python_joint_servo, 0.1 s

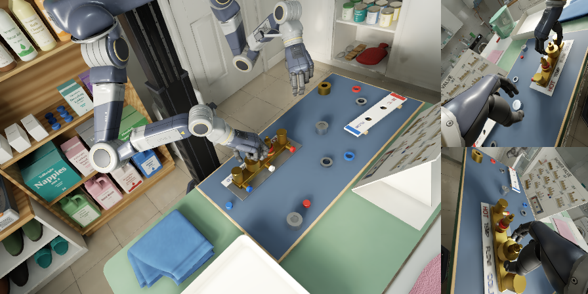R joints 53 39 -96 105 40 -61 -2, 412 -41 91, 0 -1 -100, 60 80 -1, 53, tips 15 13 124, 24 81 125, 7 81 126, -10 41 64, -22 40 58. L joints 75 16 -58 124 42 -100 -31, 384 224 189, 0 0 -100, -82 57 -1, 38, tips 15 -20 124, 24 -73 125, 6 -74 125, -10 -41 66, -21 -39 59. Torso joints 706. Base. Camera 894 -388 780, -62 33 -71, 64 73 -22
right.servo_j([0.931, 0.685, -1.684, 1.832, 0.705, -1.066, -0.040])
right.gripper.move(0.053)
right.move_thumb(0.015, 0.013, 0.124)
right.move_index(0.024, 0.081, 0.125)
right.move_middle(0.007, 0.081, 0.126)
right.move_ring(-0.010, 0.041, 0.064)
right.move_little(-0.022, 0.040, 0.058)
left.servo_j([1.309, 0.278, -1.006, 2.157, 0.733, -1.746, -0.533])
left.gripper.move(0.038)
left.move_thumb(0.015, -0.020, 0.124)
left.move_index(0.024, -0.073, 0.125)
left.move_middle(0.006, -0.074, 0.125)
left.move_ring(-0.010, -0.041, 0.066)
left.move_little(-0.021, -0.039, 0.059)
torso.move(0.706)
base.move(0.000, 0.000, 0.000)

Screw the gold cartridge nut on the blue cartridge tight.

right.servo_j([0.827, 0.865, -1.639, 1.677, 1.200, -1.032, -0.586])
right.move_middle(0.006, 0.081, 0.126)
right.move_ring(-0.010, 0.041, 0.066)
right.move_little(-0.021, 0.039, 0.058)
left.servo_j([1.310, 0.277, -1.006, 2.158, 0.733, -1.748, -0.534])
left.move_thumb(0.015, -0.019, 0.124)
left.move_middle(0.006, -0.075, 0.126)
left.move_ring(-0.010, -0.040, 0.065)
left.move_little(-0.021, -0.039, 0.060)
